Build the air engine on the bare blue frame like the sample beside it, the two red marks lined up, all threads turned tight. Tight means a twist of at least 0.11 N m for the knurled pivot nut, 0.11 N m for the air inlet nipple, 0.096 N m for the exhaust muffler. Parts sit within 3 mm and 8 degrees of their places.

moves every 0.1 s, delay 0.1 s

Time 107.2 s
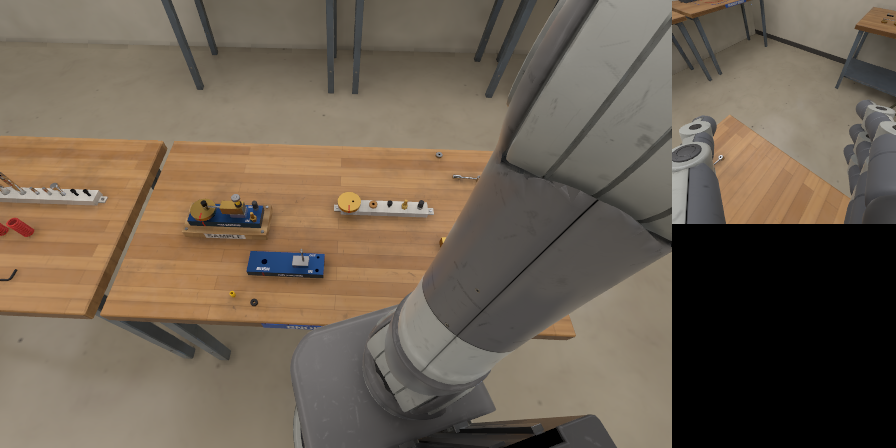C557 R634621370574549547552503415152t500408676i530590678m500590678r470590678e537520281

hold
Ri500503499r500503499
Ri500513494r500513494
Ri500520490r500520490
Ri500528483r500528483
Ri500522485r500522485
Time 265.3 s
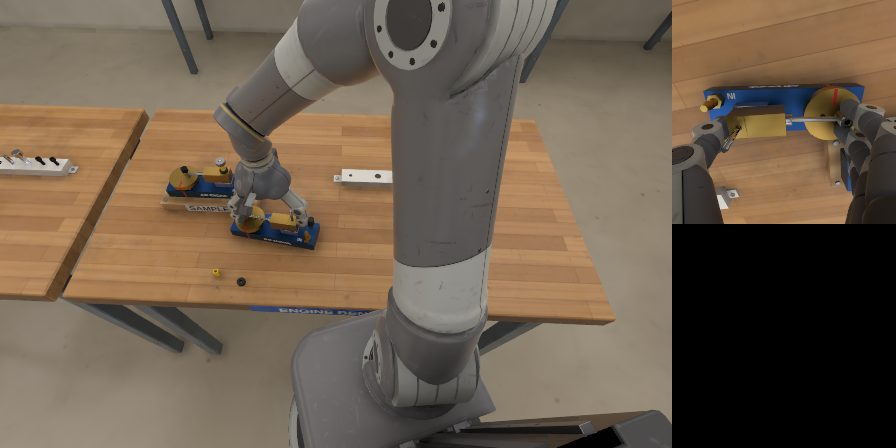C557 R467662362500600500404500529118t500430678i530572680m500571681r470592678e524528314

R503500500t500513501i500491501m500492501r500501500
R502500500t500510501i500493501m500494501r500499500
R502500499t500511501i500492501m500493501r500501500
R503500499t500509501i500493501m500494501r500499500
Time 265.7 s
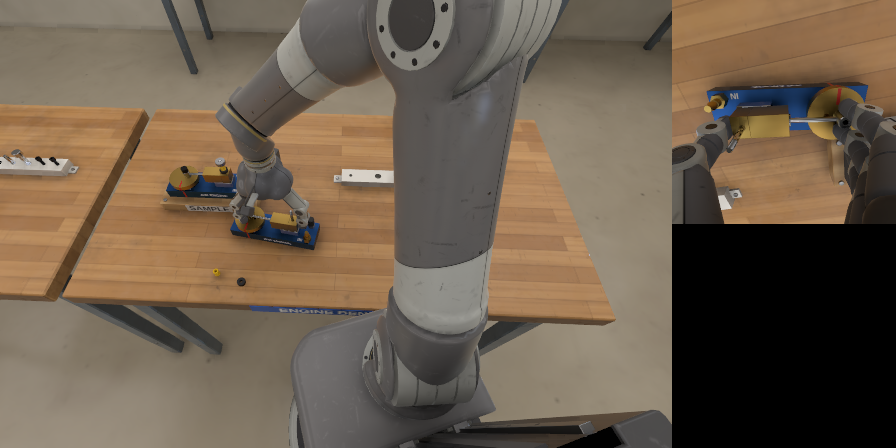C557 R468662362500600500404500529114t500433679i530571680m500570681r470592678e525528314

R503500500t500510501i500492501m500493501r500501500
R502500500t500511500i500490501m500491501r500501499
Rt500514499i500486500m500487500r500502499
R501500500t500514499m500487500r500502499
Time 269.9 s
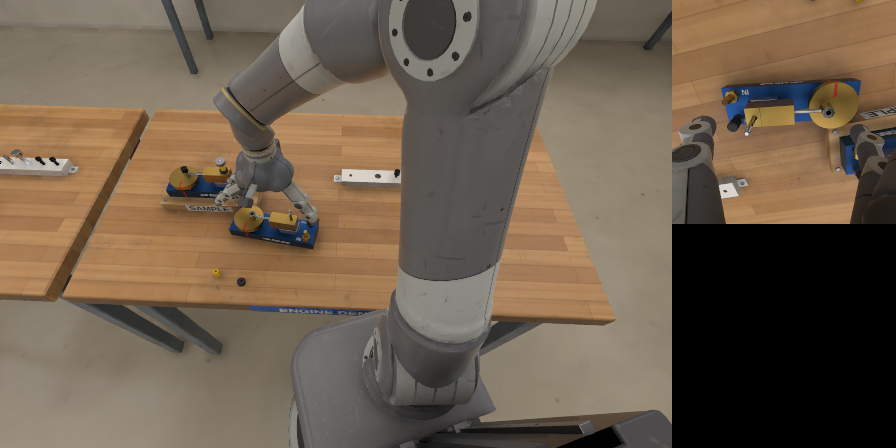C557 R468653362500600500405500530152t500407676i530624657m500591678r470625657e526525307

R500492500t500504500m500495500
R500492499t500512500m500487500
R499492498t500512500m500488500
R497494496500502500500t500510500m500489500
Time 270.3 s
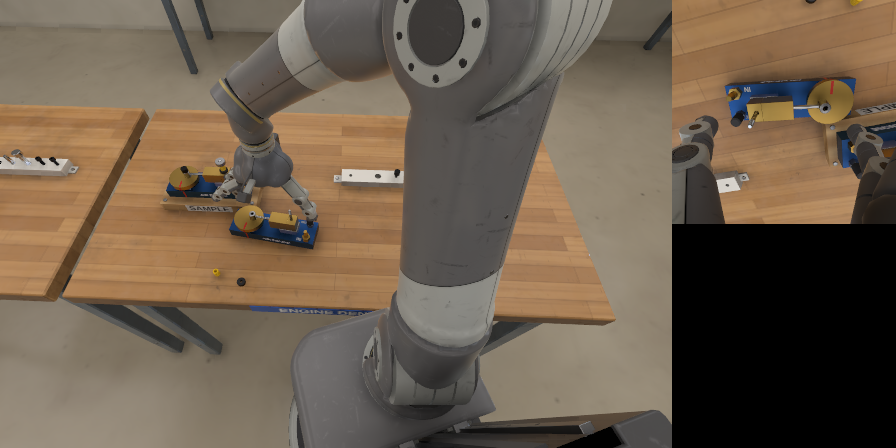C557 R468650362500600500405500530139t500417677i530624657m500579678r470625657e526524304

R494498494500503500500t500508499m500488500
R493501492500503499500t500507499m500488500
R493502491500503499500t500506499m500488500
R493502491500504500500t500507500m500488500
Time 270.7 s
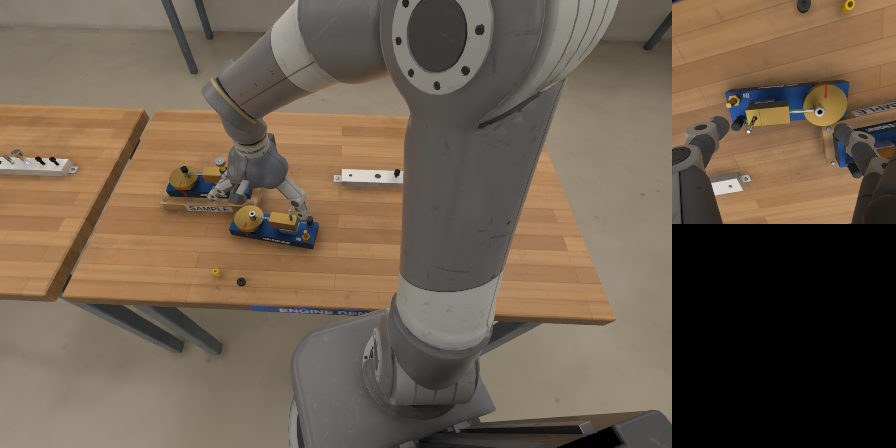C557 R466649359501600500406500534119t500425676i530624657m500567678r470625657e525524303

R493503490500504501500t500507500m500488500
R493504490500504500500t500508500m500488500
R493504490500504500500t500509500m500488500
R493504490500504500500t500510500m500488494
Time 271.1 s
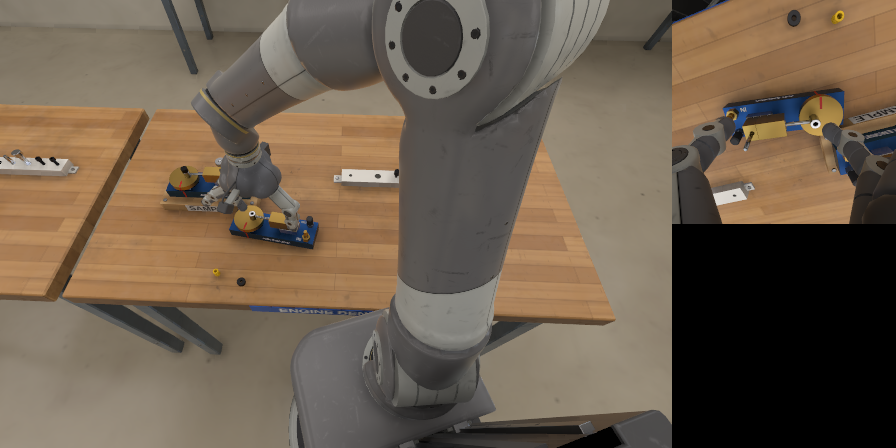C557 R462651354500600500409500541094t500434676i530624657m500551678r470625657e524524303

R493504490500504500500t500510500m500488489
R493505489500503500500t500510500m500487483
R494505489500503501500t500510500m500489488
R494505489500504501500t500510500m500490493
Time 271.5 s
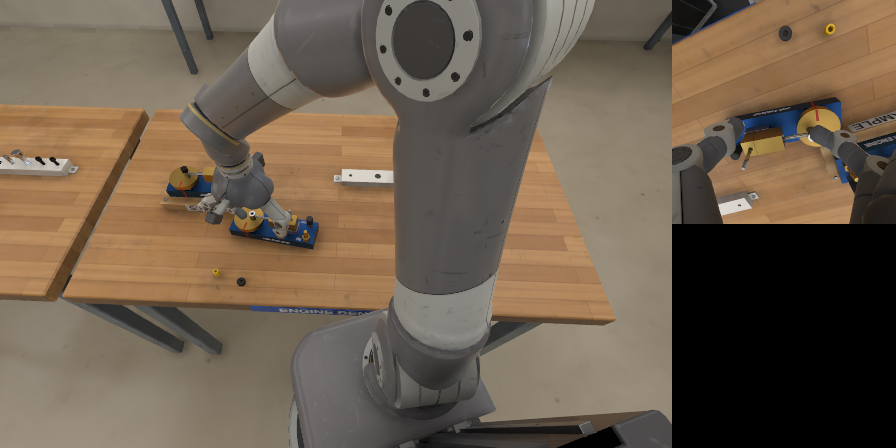C557 R459653349500600500411500546066t500445676i530624657m500534662r470625657e523524302

R493505490500504500500t500511493m500492498
R493505490500504500500t500512488
R494505489499504500500t500512484
R495505489499504500500t500512487
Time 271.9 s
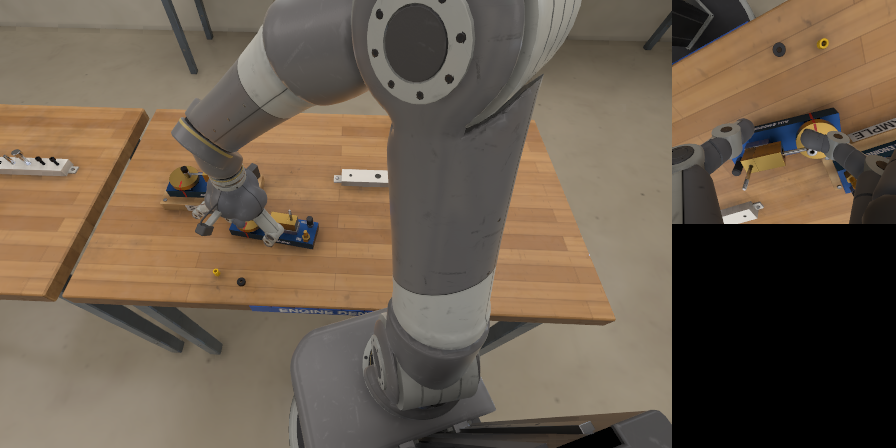C557 R456655344500600500414500552044t500460666i530624657m500527660r470625657e521525303

R495506490500504500500t500510492
R495506490500504500500t500507497
R495505490500503500500t500505500
R495505490500503500500t500494504i500499501m500496498r500499501
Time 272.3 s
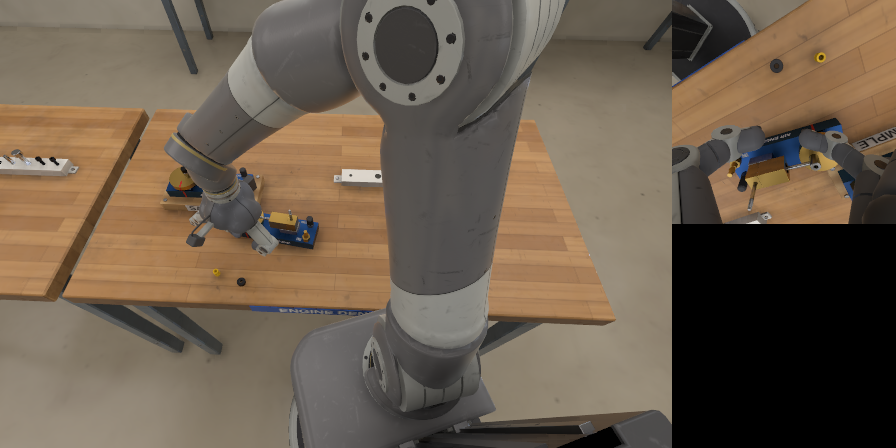C557 R454658340501600500417500556034t500469657i530624657m500526660r470625657e519525303

R496505491500503501500t500503501i500501500m500499500r500499500
R496505491500503501500
R496505491500503500500r500501499
R496505492500503500500m500501500r500503497
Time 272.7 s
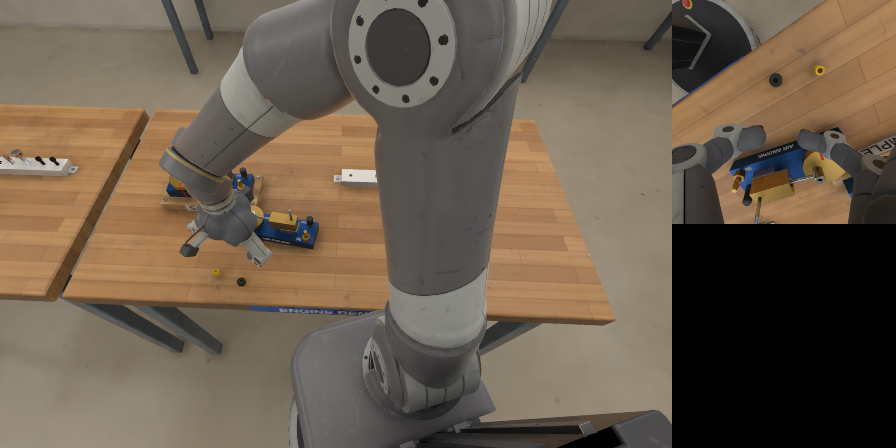C557 R452660336500600500420500561030t500471659i530625656m500525660r470621661e518525303

R496505492500503500500t500501499r500503497
R497505492500503500500r500504496
R498505493500502500500r500503497
R498505493500502500500r500503497
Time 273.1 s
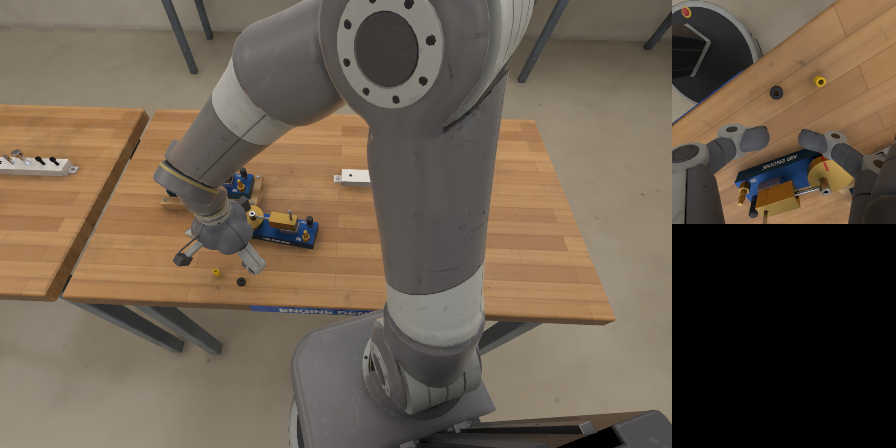C557 R450662333500600500423500564030t500472658i530625656m500525660r470620661e516526304

R498504494500502500500
R498504494500502500500
R498504494500502500500r500503497
R498504495500502500500r500503497
